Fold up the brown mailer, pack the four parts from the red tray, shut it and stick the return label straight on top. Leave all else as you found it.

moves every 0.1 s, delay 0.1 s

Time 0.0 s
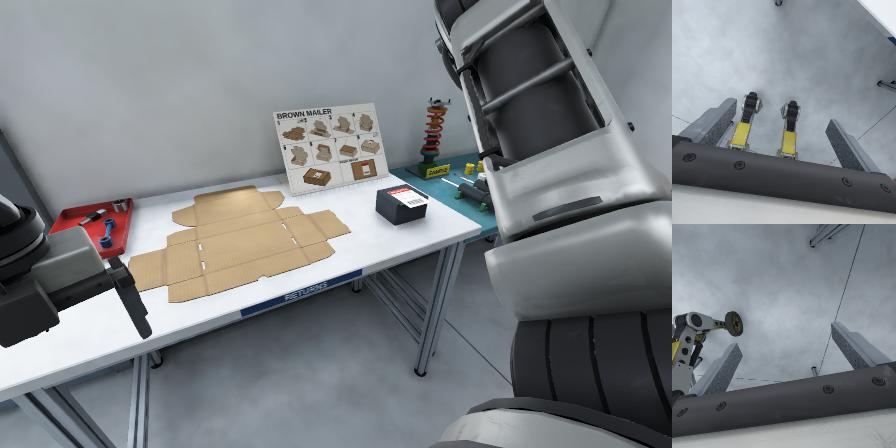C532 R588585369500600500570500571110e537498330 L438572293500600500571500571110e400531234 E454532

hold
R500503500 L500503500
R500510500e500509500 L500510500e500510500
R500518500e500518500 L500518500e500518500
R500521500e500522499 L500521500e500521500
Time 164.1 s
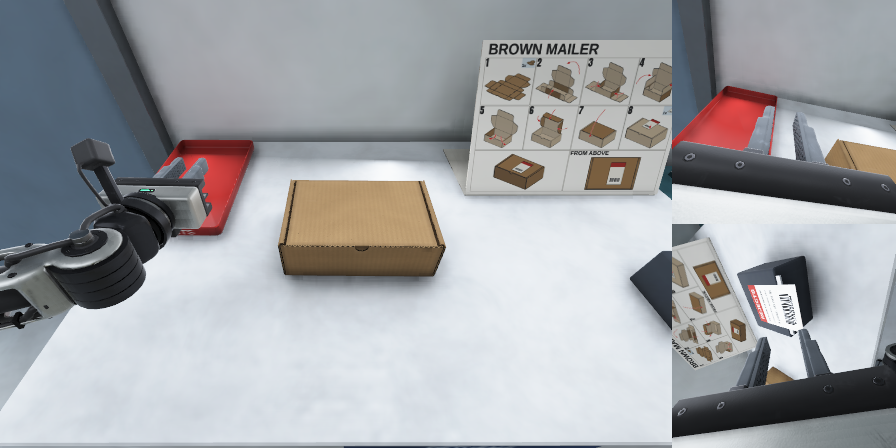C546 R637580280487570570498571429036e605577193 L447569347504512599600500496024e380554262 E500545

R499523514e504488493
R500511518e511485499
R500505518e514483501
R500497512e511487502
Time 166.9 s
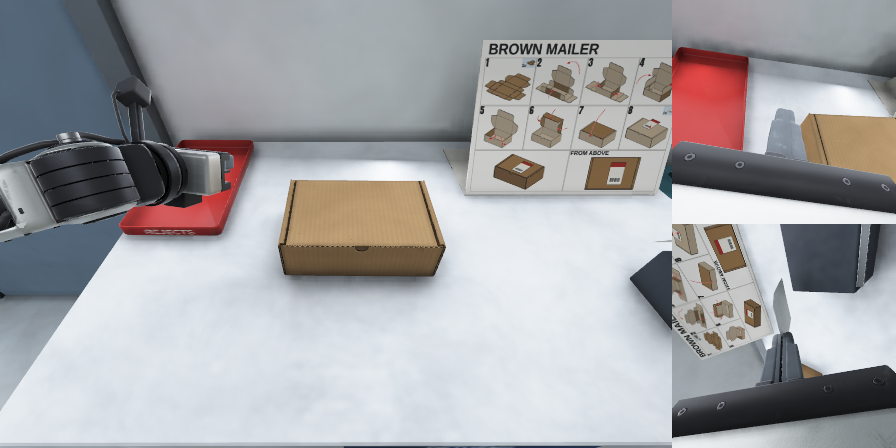C546 R618565303488570570498570429000e620559201 L461570349525548584597495474000e383547271 E500545

R452497525e515480527 L516502502487507500500
R452497523e514477531 L516502502488507500500
R451499522e513473536 L516502502488507500500
R450499520 L517502503488507500500
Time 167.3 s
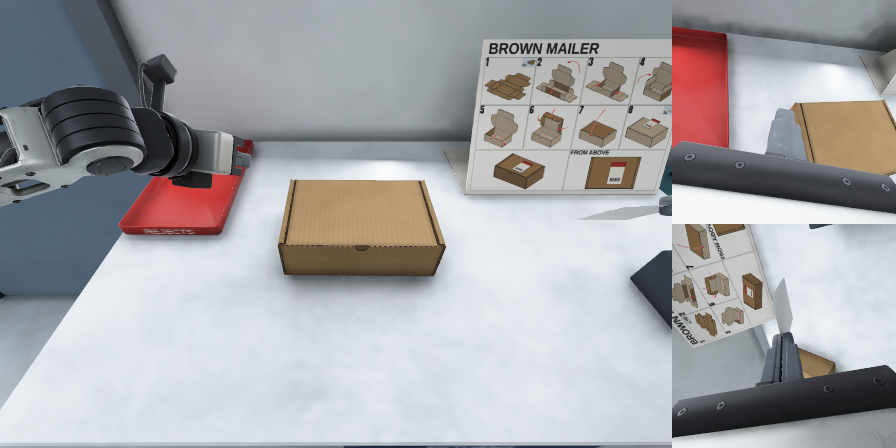C546 R598563315488570570498570429000e627550212 L467570350533562571593490466000e386544277 E500545

R450500519 L518502503488507500500e513491517
R450500519 L518502503488507500500
R450500519 L518502503488507500500
R449500518 L519503503487507500500
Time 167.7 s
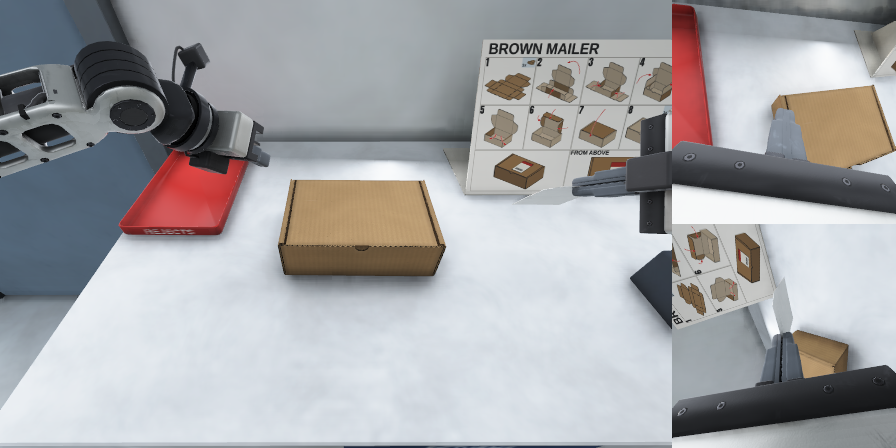C546 R577563323488570570498571429000e631535231 L475571351539574555589484458000e392540284 E500545

R449500517 L519504503488508500500
R449500516e475464558 L520504503488508500500
R449500515e467467556 L521504503488507500500
R448499513e463472552 L522504503488507500500
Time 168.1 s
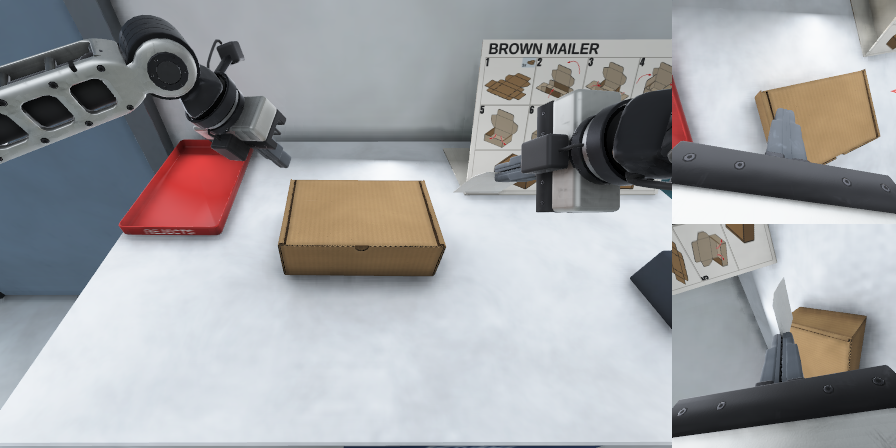C546 R555564331488570570498570429000e624519257 L483573352544582536584476452000e401540292 E500545

R447500511500500500500 L522505503488507500500
R447500511 L523505504488507500500
R447501511 L523506504488507500500
R448501511e452490535 L523506504488507500500
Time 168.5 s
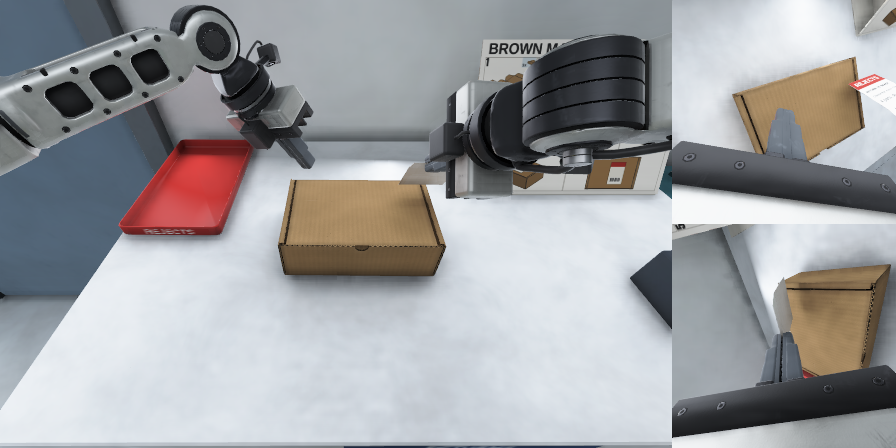C546 R533564337489570570498571429000e607510278 L493575354546587516579467449000e413540299 E500545

R451501510e454492528 L521505503489506500500
R469500506 L513503501493504500500
R489500502 L504501500498501500500
hold
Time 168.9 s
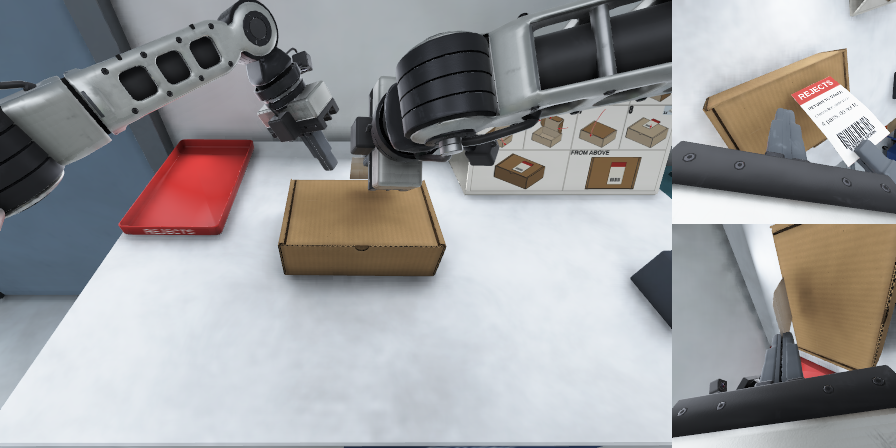C546 R514564341489570570498570429000e589506290 L501577355547588498575459448000e427540304 E500545

hold
hold
hold
hold
R501499500
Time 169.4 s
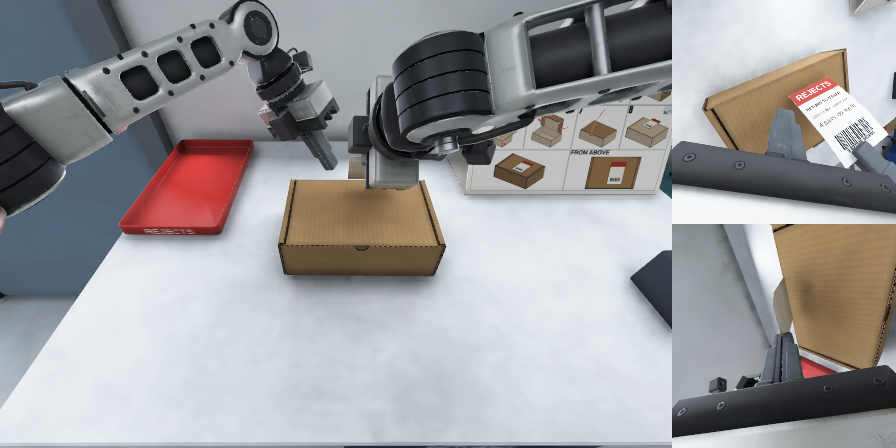C546 R514564341488570570498571429000e589507291 L501576355547588498575459448000e426540304 E500545

hold
hold
hold
R500507500
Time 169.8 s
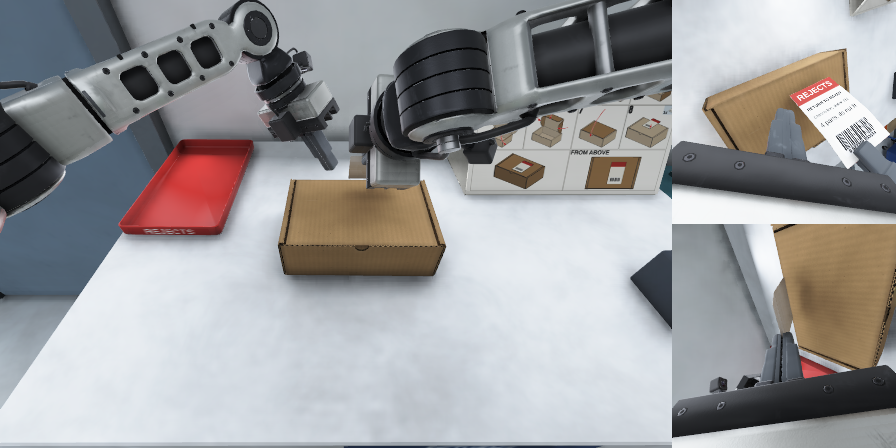C546 R514564341488570570498571429000e589507290 L501576355547588498575459448000e426540304 E500545

R500515499
R500518497
R500516494
R500514490
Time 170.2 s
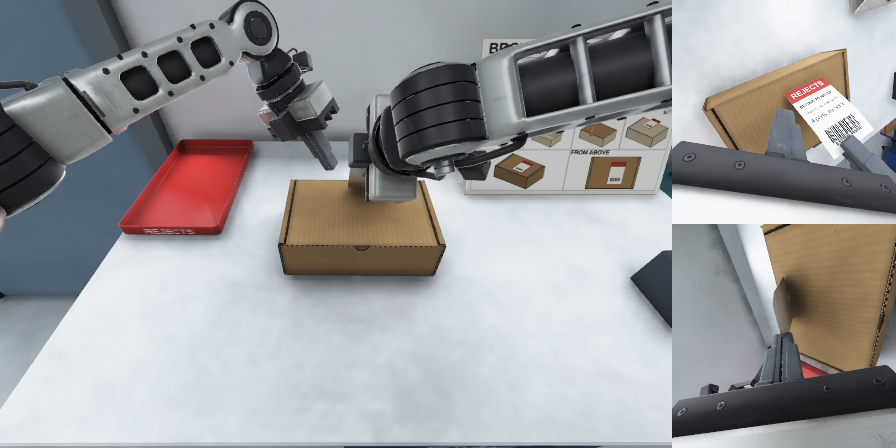C546 R514569340488570570498571429000e589509292 L501577355547588498575459448000e426540304 E500545

R500514489 L502501500
R500515489 L511505499
R500517490 L520509498
R500518492 L525510497
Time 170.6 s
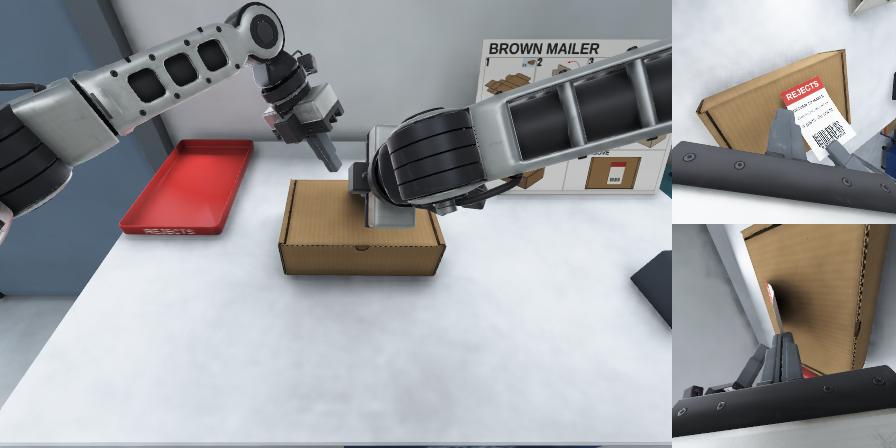C546 R514575336488570570498571429000e589512293 L504578354547588498575459448000e428540304 E500545

R500519494e495509505 L526510497
R500519495e495507504 L526510497
R500519496 L524511498
R500512498 L515513499
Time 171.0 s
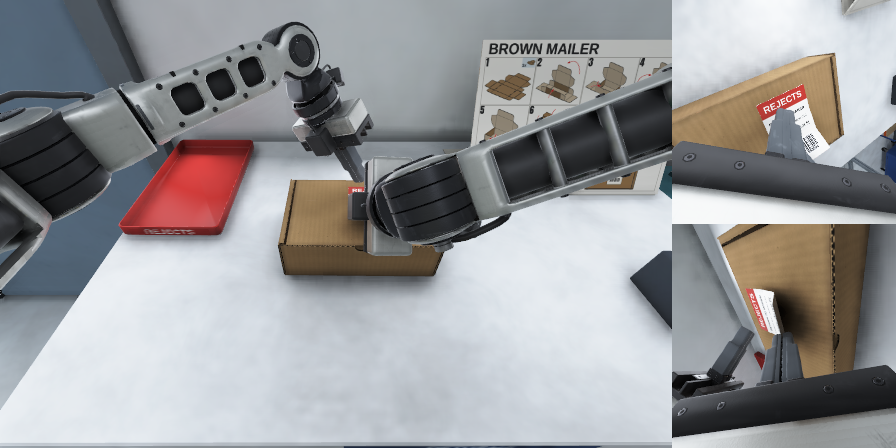C546 R514583333488570571498571429000e587516295 L515582353547588498575459448000e435542305 E500545

L505514499e503504500
L499515500e498504499
L499514500
L500509500
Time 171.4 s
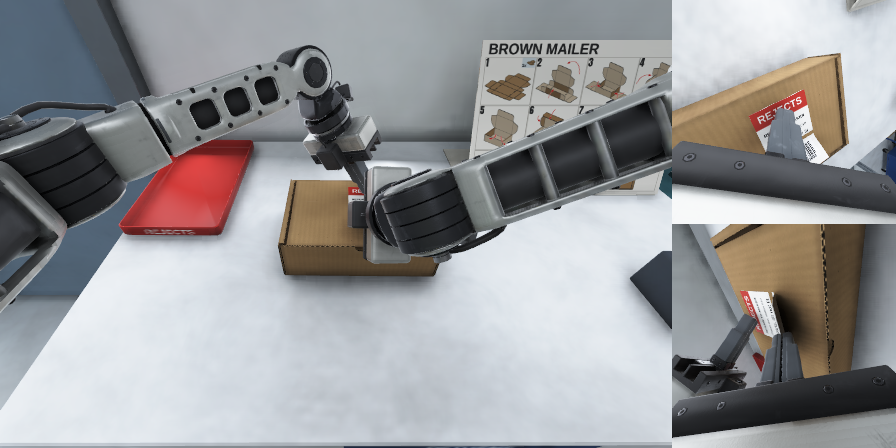C546 R514585333488570571498571430000e586518296 L517588353547588498575459448000e438544305 E500545

hold
hold
R500501499499500500515
hold
hold
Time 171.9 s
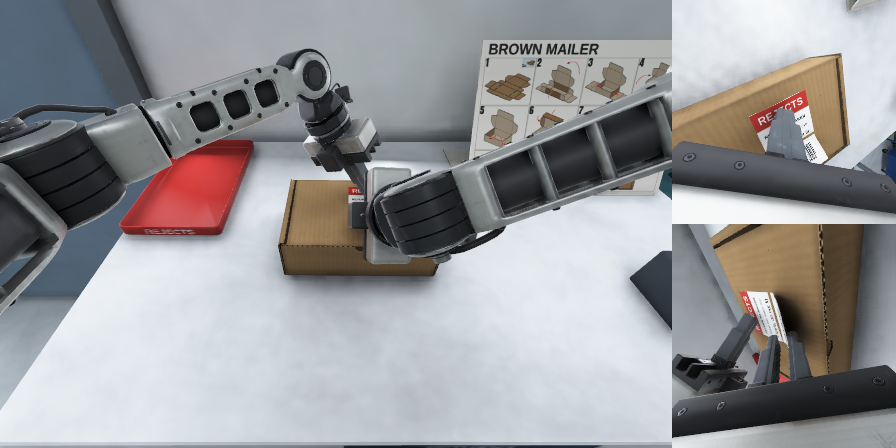C546 R514586333488570571498571430015e586518296 L517588353547588499575459448000e438545306 E500545

hold
hold
R500500501
hold
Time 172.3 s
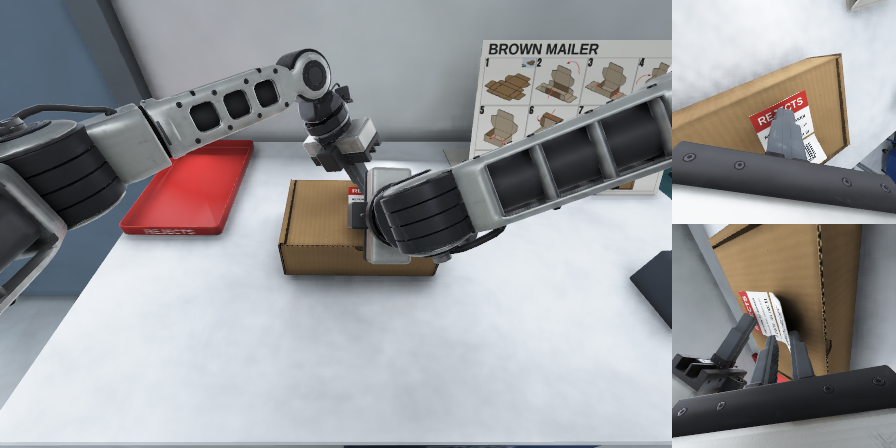C546 R514586333488570570498571429015e586518296 L517588353547588499575459448000e438545306 E500545

hold
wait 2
R499501501
hold
hold
